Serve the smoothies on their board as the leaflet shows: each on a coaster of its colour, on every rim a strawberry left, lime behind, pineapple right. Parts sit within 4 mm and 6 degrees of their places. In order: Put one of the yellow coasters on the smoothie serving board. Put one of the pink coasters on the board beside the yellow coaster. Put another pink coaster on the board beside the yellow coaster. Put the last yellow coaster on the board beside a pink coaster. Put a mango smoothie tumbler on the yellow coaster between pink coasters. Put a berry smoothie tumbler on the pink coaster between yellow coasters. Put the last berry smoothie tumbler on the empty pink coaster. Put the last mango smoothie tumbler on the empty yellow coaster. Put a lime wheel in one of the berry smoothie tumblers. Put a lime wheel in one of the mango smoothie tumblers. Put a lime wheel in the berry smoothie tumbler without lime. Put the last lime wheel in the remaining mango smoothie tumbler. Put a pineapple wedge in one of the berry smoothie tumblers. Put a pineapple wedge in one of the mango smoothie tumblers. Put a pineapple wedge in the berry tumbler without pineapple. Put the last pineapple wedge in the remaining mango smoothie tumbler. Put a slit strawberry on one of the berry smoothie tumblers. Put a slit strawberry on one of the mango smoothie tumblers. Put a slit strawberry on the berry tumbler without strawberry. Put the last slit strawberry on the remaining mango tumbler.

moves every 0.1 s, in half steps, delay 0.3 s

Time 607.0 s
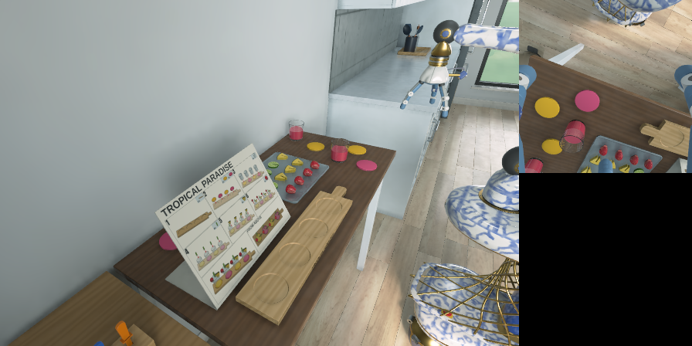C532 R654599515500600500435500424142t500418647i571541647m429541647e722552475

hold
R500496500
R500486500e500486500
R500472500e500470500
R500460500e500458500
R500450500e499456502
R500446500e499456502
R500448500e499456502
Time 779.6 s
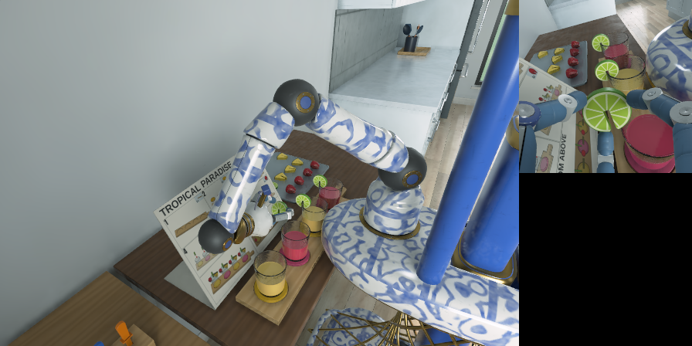C532 R508633410555535576545564438047t500470646i528516646m472516646e518553399

R507508495
R509516492498502499500
R508520494
R504522498498502499500
R503520500
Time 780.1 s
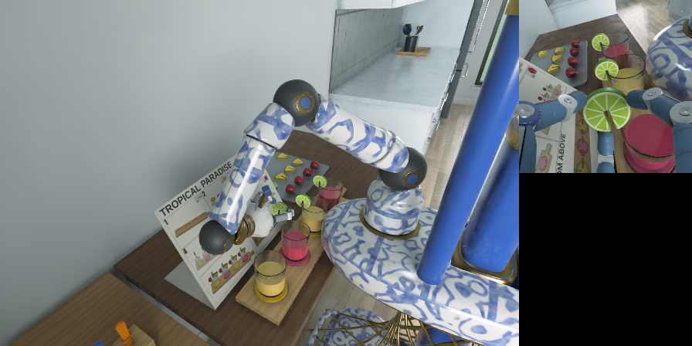C532 R509634409555535576546563438047t500470646i528516646m472516646e517554398

R503518500
R501518498
R500520500
R500522500
R503524500
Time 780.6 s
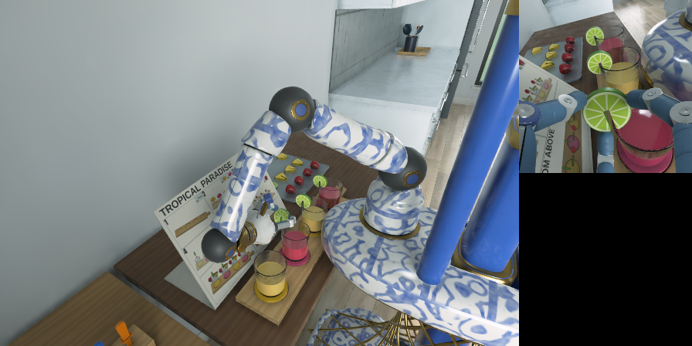C532 R510639409556535575545563437047t500470646i528516646m472516646e515557398

R503522500
R500516500
R500508500
Ri492496497m505496498
hold
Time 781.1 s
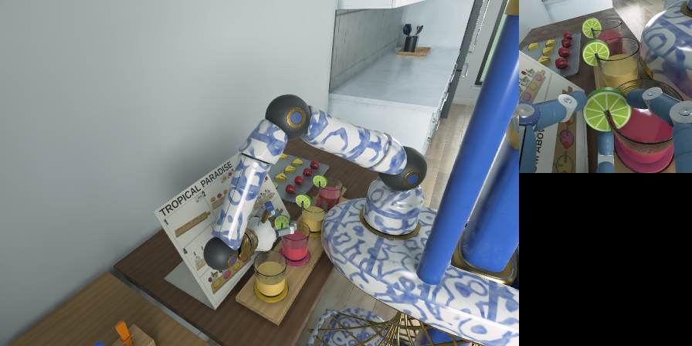C532 R511645409556535575546563437047t500470646i528516647m472516646e513561397

hold
R498500499t500503499i496498499m503498499
Rt500501500i500500501m501500500
Rt500499500i501500500m499501500
Rt500498500i501501500m498501500
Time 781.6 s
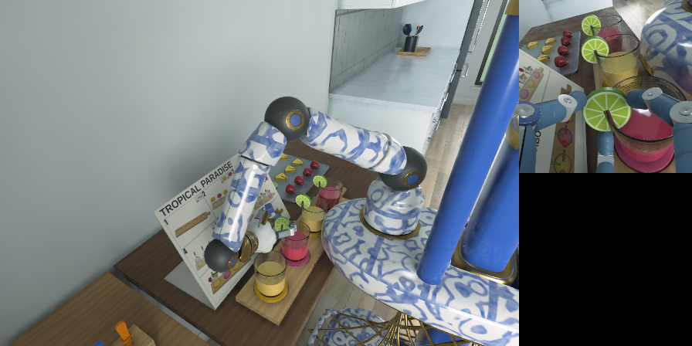C532 R511646409556535575545562437047t500470646i528516646m472516646e513561397

Rt500497500i502501500m498501500
Rt500497500i502501500m498501500
Rt500494500i504502500m496502500
Ri503502500m497501500
hold
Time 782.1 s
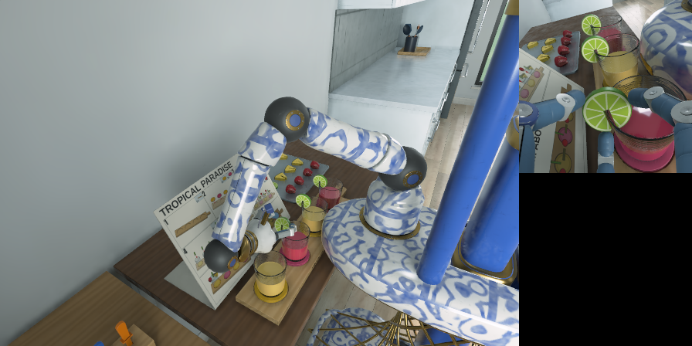C532 R510646408556535575545562436053t500467647i530517647m470518646e513561397

hold
hold
hold
R492488488t500499500
R484474476
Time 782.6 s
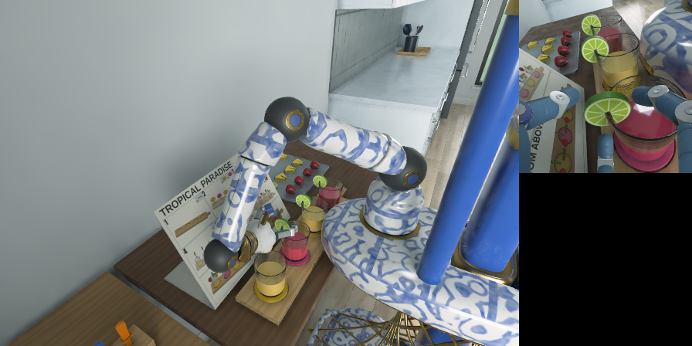C532 R510646408556535575545562436061t500462647i534519647m467519646e513561397

R482456469500502503500
R486438470501504508500
R510414479503506518500
R533396491505510525500
R551390517504514532500
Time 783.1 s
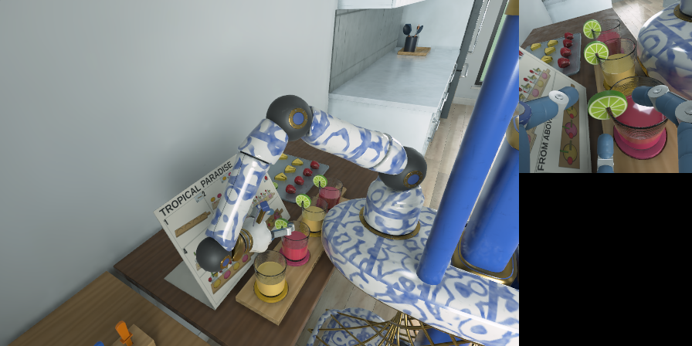C532 R507637403556537574543564436061t500461647i534519647m467519646e515557395

R556394542505518538500
R553410574505522544500
R545428598507528548500
R534450618506536555500
R524466627505542559500
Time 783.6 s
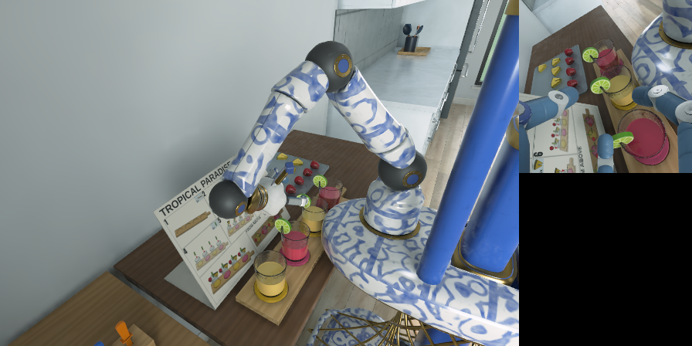C532 R518612410551552569512575435061t500461647i534519647m467519646e540530402

R517480632504548564500
R512492635501554567500
R506504636500560565500
R500516633498566564500
R494528631495570561500
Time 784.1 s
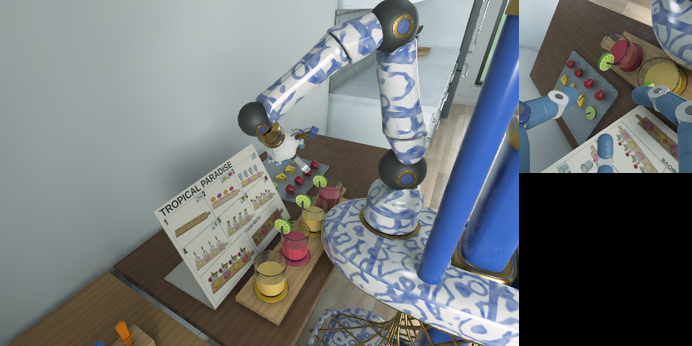C532 R524605441540575552448566445061t500461647i534519647m467519646e569518410

R490538627492570556500
R483554622490568549500
R479568615488564542500
R473582603486560535500
R470592592485554530500
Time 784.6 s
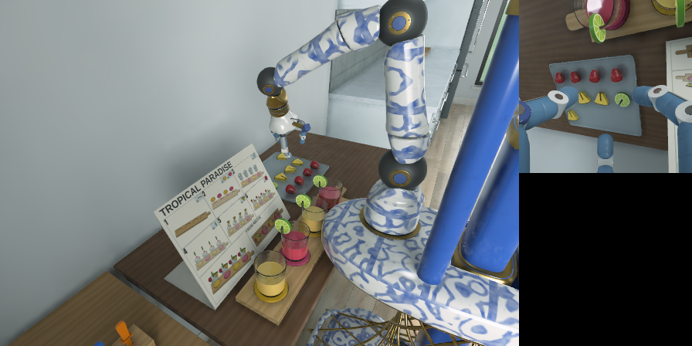C532 R521614473522594526404525491061t500461647i534519647m467519646e569518419

R466600581488548524500
R466606571488542521500
R468610557489536517500
R471606544491530514500
R478586529494522510500
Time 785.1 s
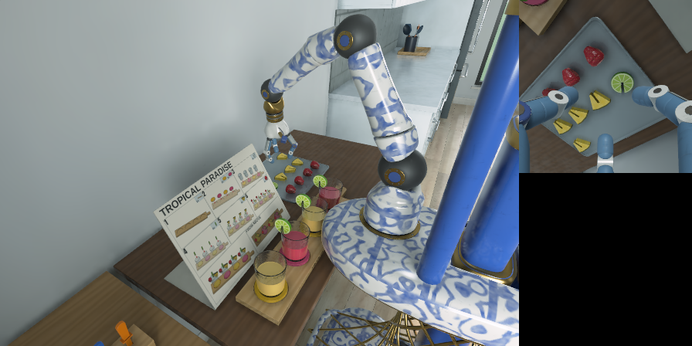C532 R512637495507600507406504535062t500461647i534519647m467519646e553530440

R487562515496514507500
R495534506
hold
hold
hold
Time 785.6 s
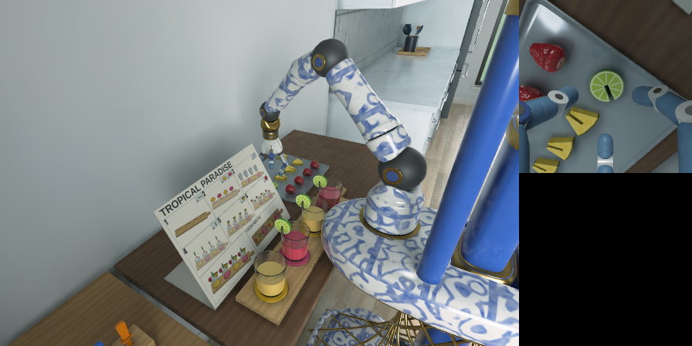C532 R507656501501600500414501551061t500461647i534519647m467519646e545542453

R503518500
R501538498500498500500
R500550500499496502500
R500550500
R503542500
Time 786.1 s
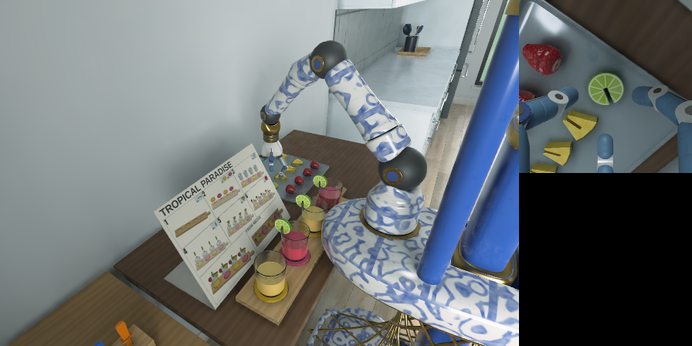C532 R507660501500600500414500550061t500461647i534519647m467519646e544543454

R501532498
R500522500
R500516500
hold
Rm499501500
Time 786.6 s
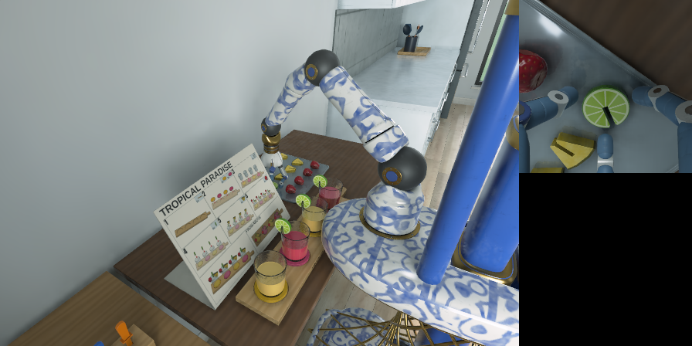C532 R507670501500600500413500549061t500461647i534519647m467519646e542549458

hold
Rm499501501
Rt500503500i498499500m502499501
Rt500505500i496498500m504498500
hold
Rt500505500i496498500m504498500
Rt500505500i496498500m504498500
Rt500505500i496497500m504498500
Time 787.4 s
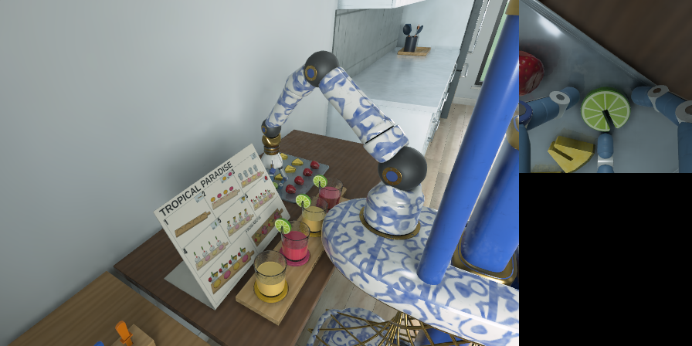C532 R507671501499600500413499549057t500464647i532518647m468519646e542549458

Rt500505500i496497500m504498500
Rt500501500i500499500m500499500
Rt500504499i495497499m504497499
Rt500506498i493496498m507495498
Rm507496498
Rt500506498i493496498m507496498
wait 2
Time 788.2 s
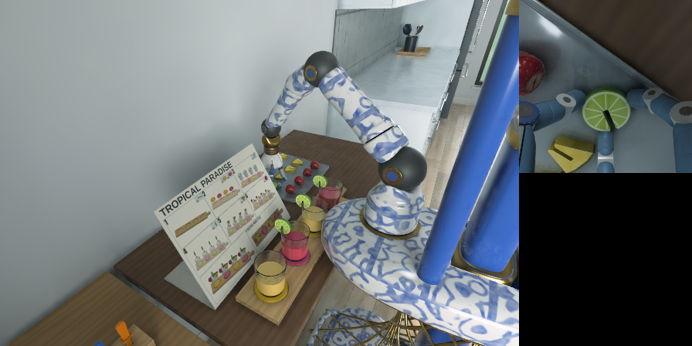C532 R507671501499600500413500549048t500469646i528516646m472516646e542549458

R500504500e506502508
Re525504523
Re540506536
Re546508541
Re548512543
Re548516543
Re549520544
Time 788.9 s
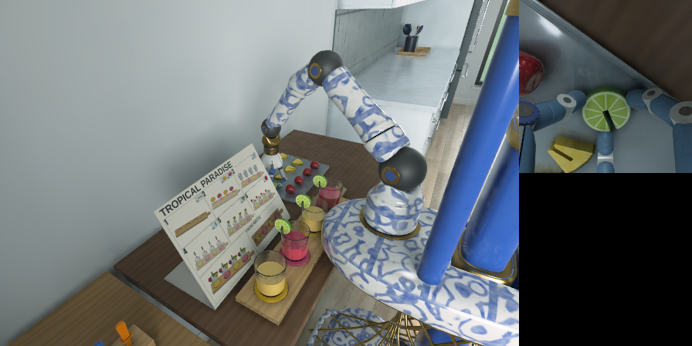C532 R507671501500600500413500549047t500469646i528516646m472516646e548549464

R500498500e543516533
R500486500e527502515
R500468500
R500450500
R501428498
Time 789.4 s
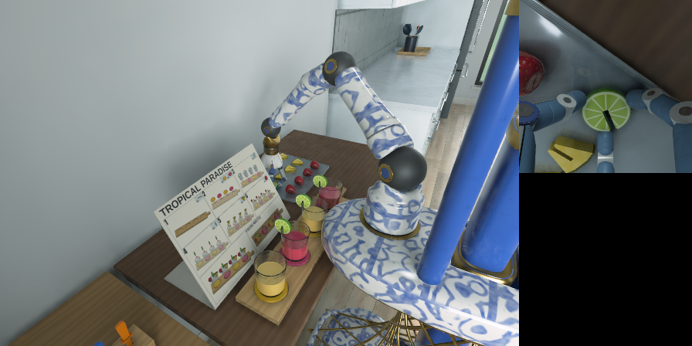C532 R507671501500600500413500549047t500470646i528516646m472516646e559552472

R501402496
R502386491504514511500
R503382487510538532500
R507388482513558547500
R508400481513568553500
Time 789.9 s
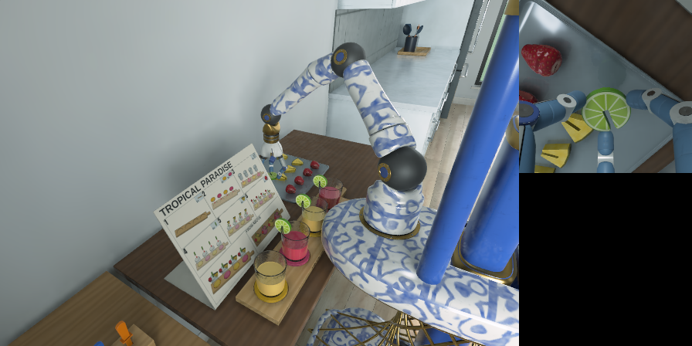C532 R507652501499600501413499550047t500470646i528516646m472516646e566540464

R505416481509574555500
R504428480505576556500
R505442481502570554500
R506458484501558545500
R503468487499548538500
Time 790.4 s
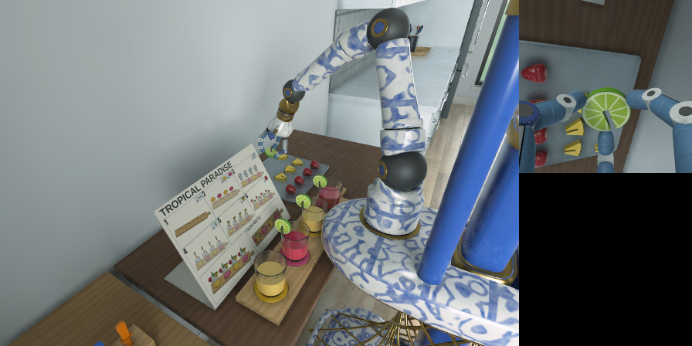C532 R507626496463590522461464585047t500470646i528516646m472516646e580521436

R502472488500544534500
R503474487500542531500
R502478486498540530500
R500478487497540531500e529500490
R500474482497546537500e537502503
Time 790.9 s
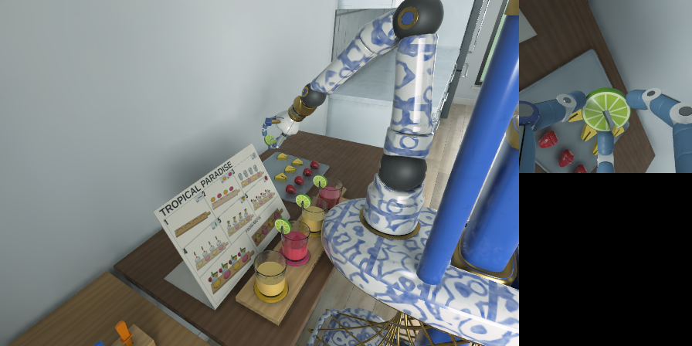C532 R508616493449573545520459589047t500470646i528516646m472516646e586517422

R502470473498560546500e533502510
R503468463499570554500e506500502
R501470459500574555500
R498472456503574555500
R499478452506574555500
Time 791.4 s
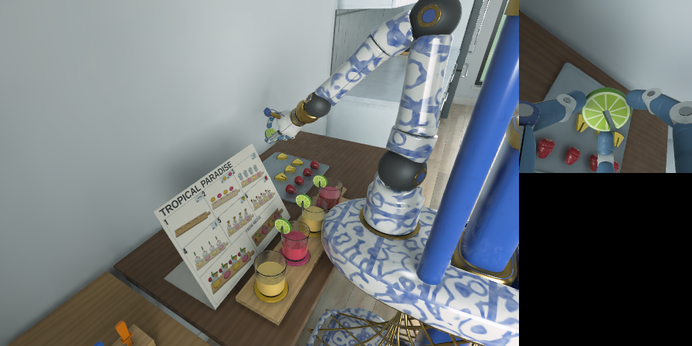C532 R509609489453558567569477569047t500470646i528516646m472516646e592517421

R497482448509574555500
R497484445513574553500
R495488441518574550500
R493494437524570543500e384570355
R490502431529566540500
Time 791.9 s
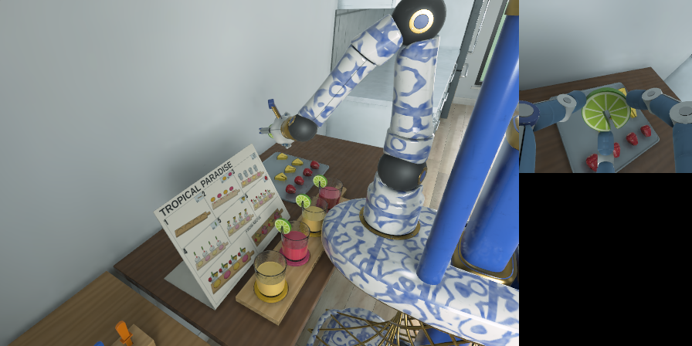C532 R511603478483537591598520510047t500470646i528516646m472516646e569518401

R486506423533564536500
R482518419535558530500
R474532416538552524500
R474542431534542518500e415614455
R479548459525528511500e433592480
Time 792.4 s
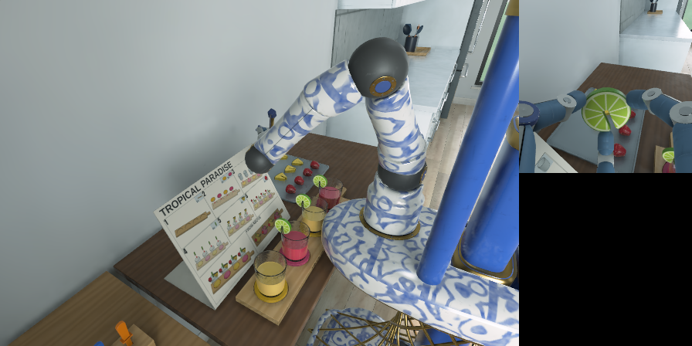C532 R511602460531516594575557465047t500470646i528516646m472516646e542540371

R487536484516516506500
R494516495
hold
R499498502
R499498502500500500500
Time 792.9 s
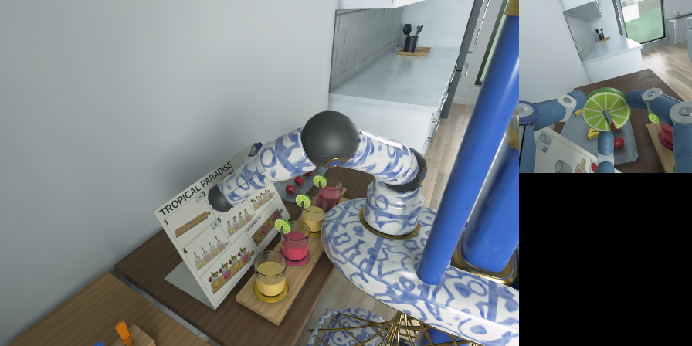C532 R508612448555500583557573462047t500470646i528516646m472516646e527560364

B500501500
B498505500
B497510500
B495515500
R498500499 B493520500
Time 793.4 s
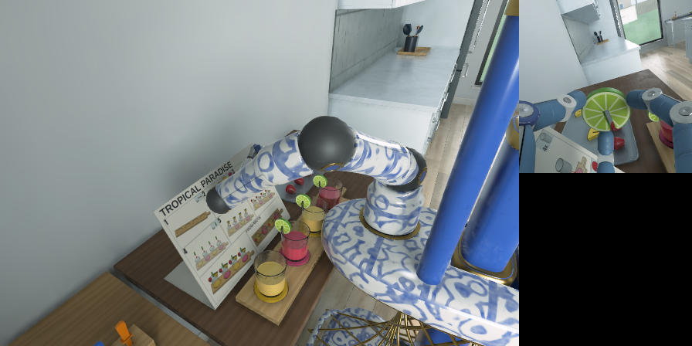C532 R508612448556500583557573462047t500470646i528516646m472516646e527560363

B492524500
B491528500
B489532500
B488536500
B487538500
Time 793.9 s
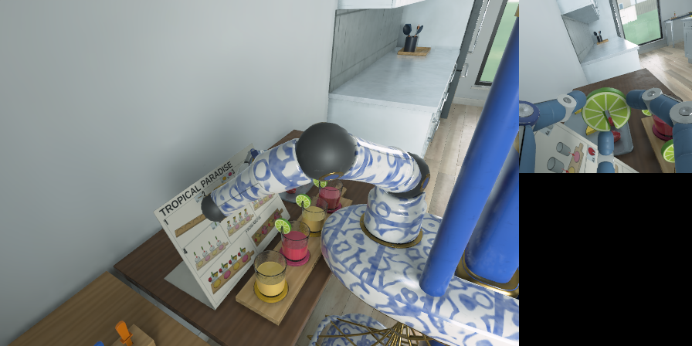C532 R505612437555500583557573462047t500470646i528516646m472516646e524560352

B487540500
B486541500
B486542500
B486542500
B487541500
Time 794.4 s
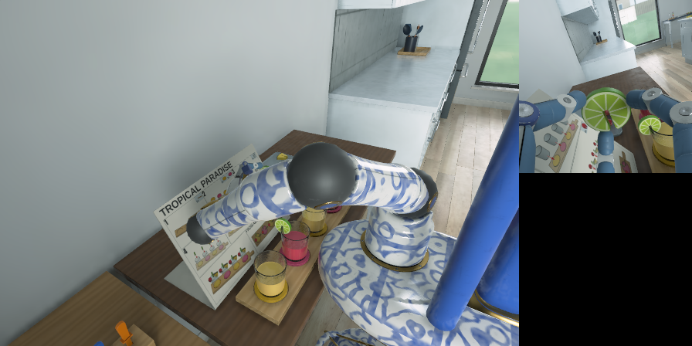C532 R500612418555500583557573462047t500470646i528516646m472516646e519560332

B487539500
B488536500
B489533500
B490530500
B491527500
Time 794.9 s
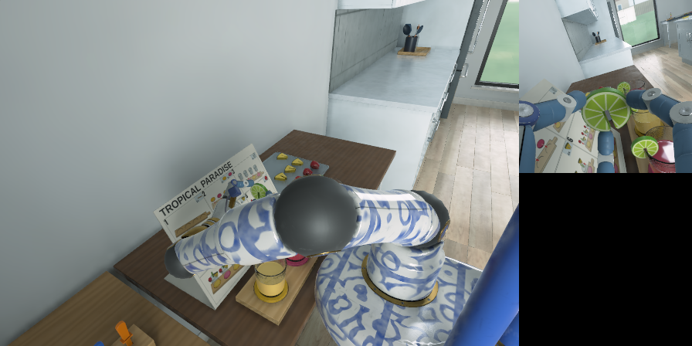C532 R494612396555500583557573462047t500470646i528516646m472516646e513560311

B492523500
B494517500
B496512500
B498507500
hold
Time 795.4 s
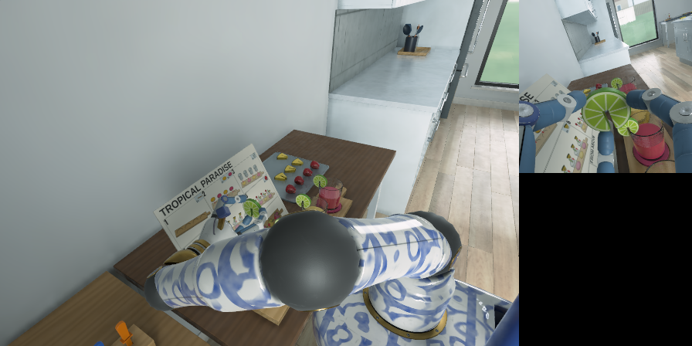C532 R490612382555500583557573462047t500470646i528516646m472516646e510560297

hold
hold
hold
R500524500
R500550503
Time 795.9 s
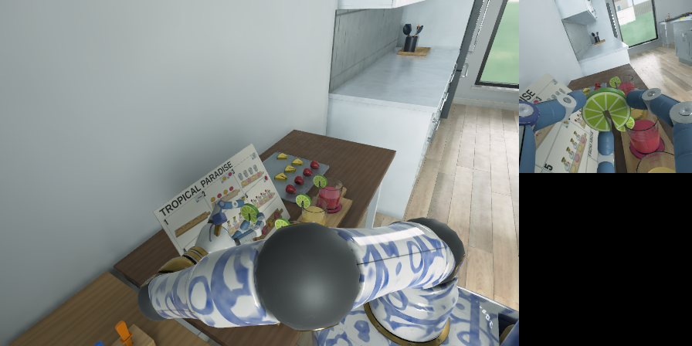C532 R490612379555500583557573462047t500470646i528516646m472516646e510560296

R500578506
R502590504e469560500
R502580504e473552504
R502560504e482538503
R502532501
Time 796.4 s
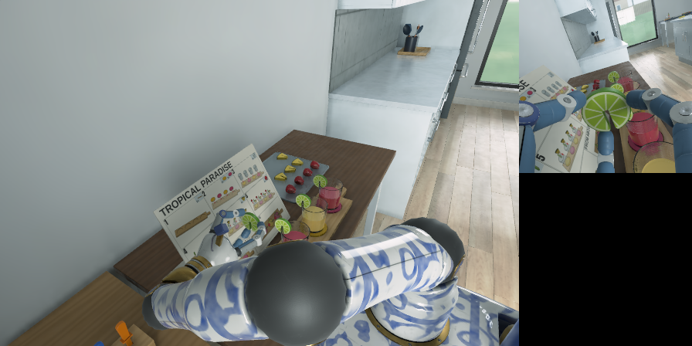C532 R490624380556500583557573462047t500470646i528516646m472516646e504570295

hold
R500500500
hold
R500502500
R504510498498500499500
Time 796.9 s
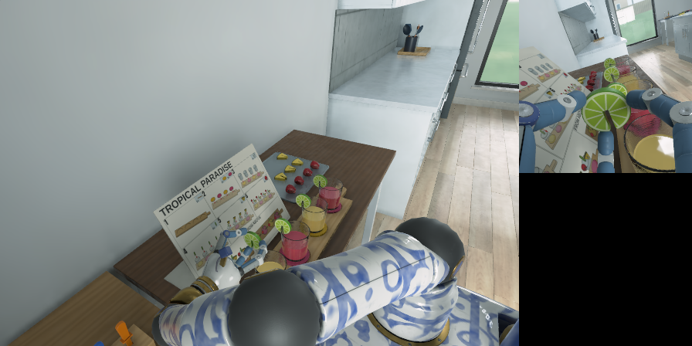C532 R490634380555500583557573462047t500470646i528516646m472516646e502576295

R508518494497500497500
R507522495
R504524498
R503520500t500505499i493496498m508496498
R501518498
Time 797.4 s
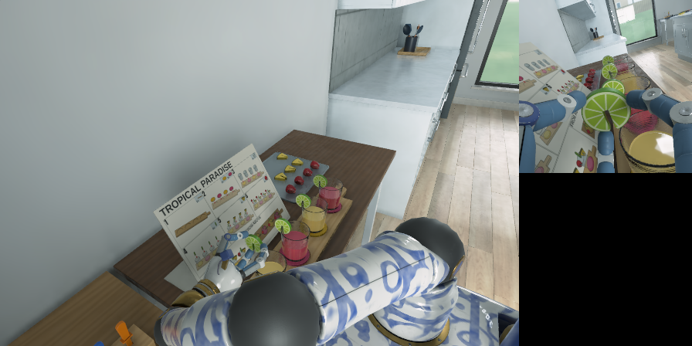C532 R491637380555501583558572461047t500470646i528516646m472516646e501578295

R501518498
R500520500
R500524500
R503526500
R503522500
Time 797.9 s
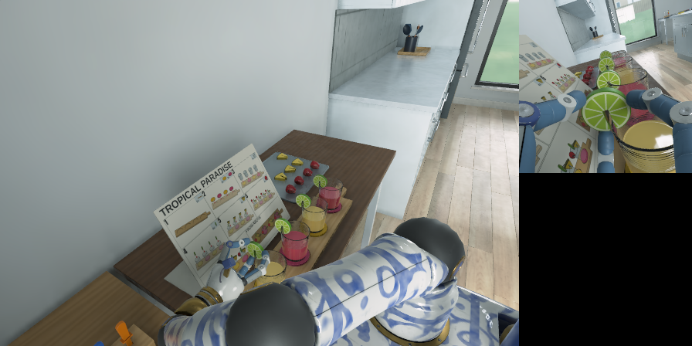C532 R492643379555501583558572461047t500469647i528516646m473516646e500582294

R501516498
R500508500
hold
R500500500
hold
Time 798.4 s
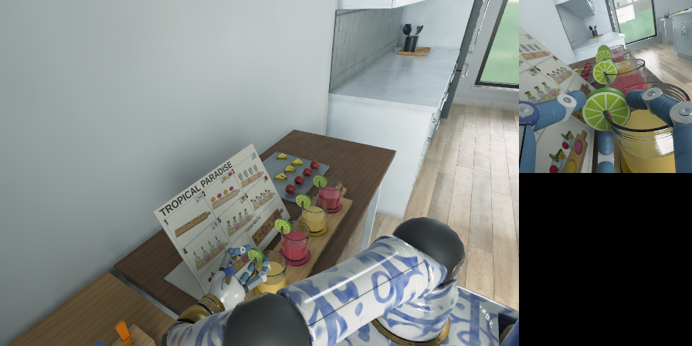C532 R492648379555501583558572461047t500469647i528516646m473516646e499586294

Rt500504499i495497499m505497499
Rt500501500i498499500m502499500
Rt500499500i501500500m499500500
Rt500499500i501501500m499501500
Rt500498500i502501500m498501500
Rt500497500i502501500
Rt500494500i504502500m496502500
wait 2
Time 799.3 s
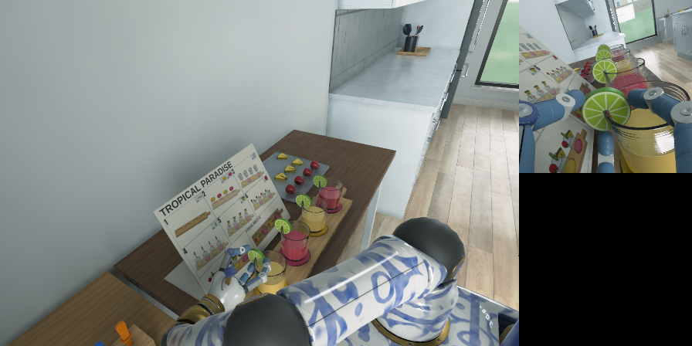C532 R492648379555501583558572461052t500467647i530517647m470518647e499586294

hold
hold
hold
R490494487e499492504
R481488473
R474482462
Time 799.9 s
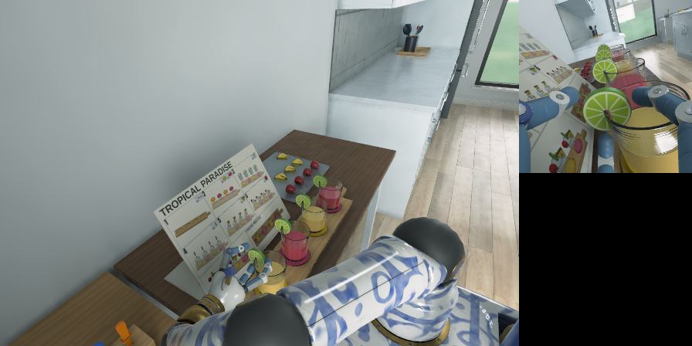C532 R492648379555501583558572461061t500462647i533519647m467519647e499586294

R474476460
R480462470
R489446483
R495424493
R498410499e523434504
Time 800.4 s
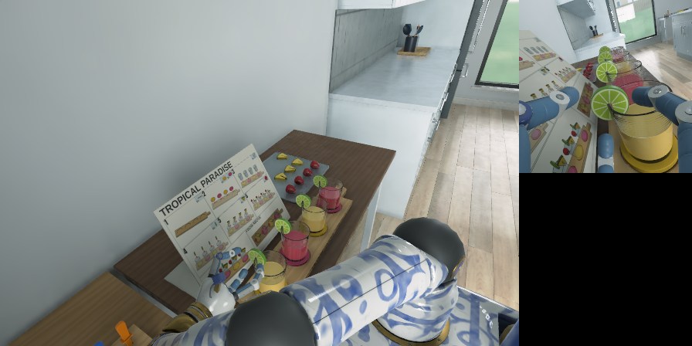C532 R486642371555501583557572461061t500462647i533519647m467519647e501582293

R502408501e525432508
R502414501e523442507
R501434498
R500456500
R499478502
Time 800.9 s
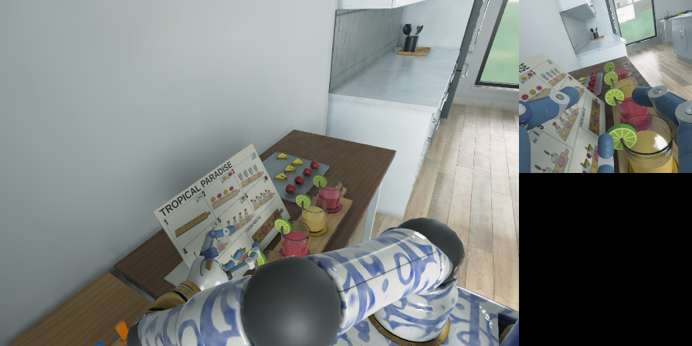C532 R485621370555502583557572461061t500462647i533519647m467519647e507566294

R500492500
hold
hold
hold
B500497500
B500492500
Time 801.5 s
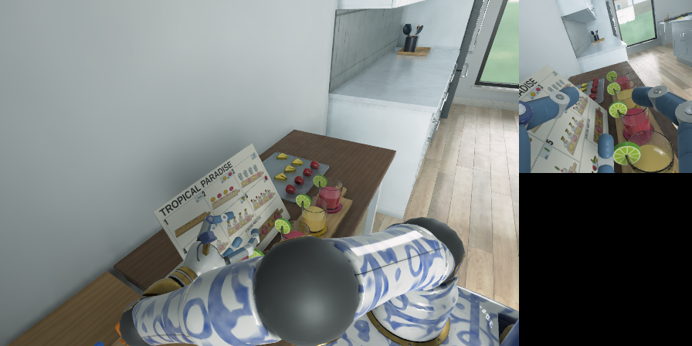C532 R485615370555501583558572461061t500462647i533519647m467519647e509563294

B501486500
B501480500
B501475499
B501469499
B501463500
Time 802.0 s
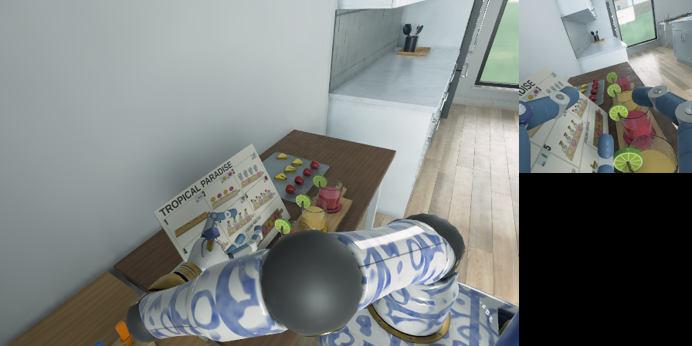C532 R488615374555501583558572461061t500462647i533519647m467519647e512563298

B502458500
B502454499
B502449499
B502444499
B502440499
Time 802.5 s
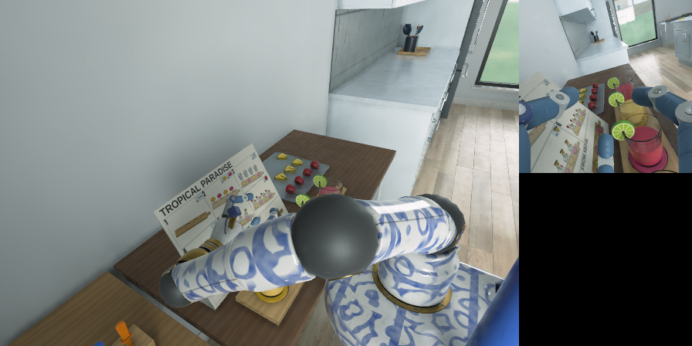C532 R498615391556501583557572461061t500462647i533519647m467519647e522563315

B502438499
B503435499
B503432499
B503430499
B503428499
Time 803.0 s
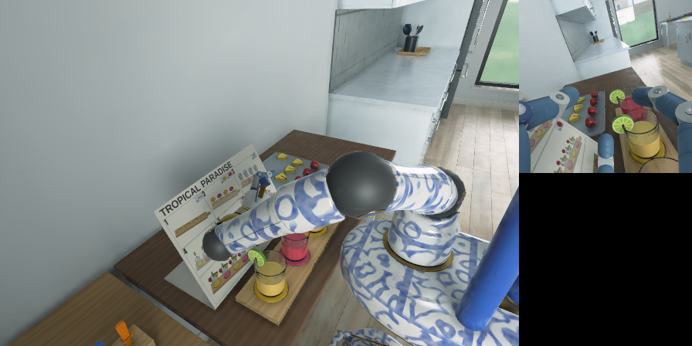C532 R515615418556501583557572461061t500462647i533519647m467519647e538563342

B503427499
B503427499
B503427499
B503427499
B502428499
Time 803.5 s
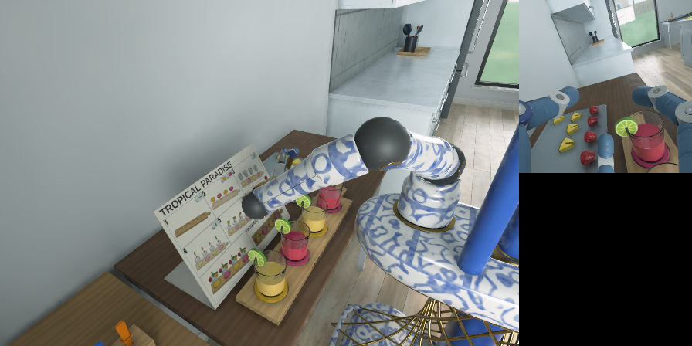C532 R534615451556501583557572460061t500462647i533519647m467519647e557563375

B502430499
B503432499
B503434499
B502437499
B502440499
